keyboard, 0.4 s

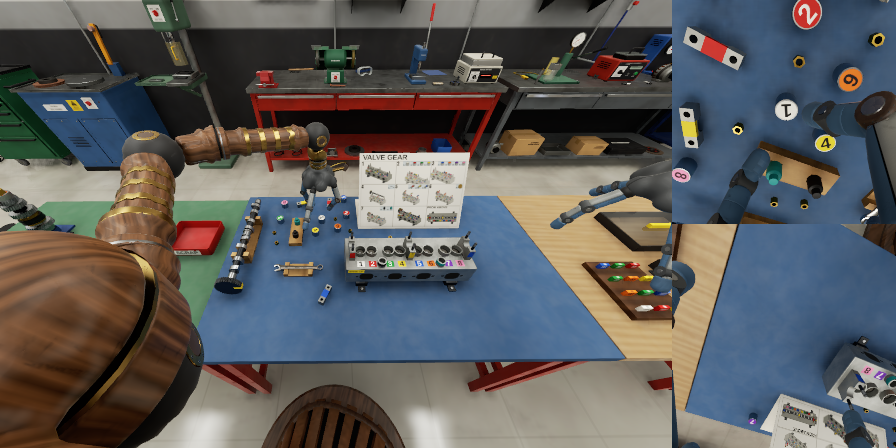R 640 390 339, 0 100 0, -94 0 35, 195, tips 0 -110 179, 146 0 157, 0 109 179, -146 0 157. L -63 597 684, -1 100 0, 94 1 -33, 50, tips 0 36 178, 146 0 157, 0 -34 179, -144 0 159. Base. Head 20 46. Camera 692, 0 72 69, 100 0 0

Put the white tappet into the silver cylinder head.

L> a1 f15 x26 thumb 0 -13 -6 index -6 0 5 middle 0 17 -9 ring 4 0 3
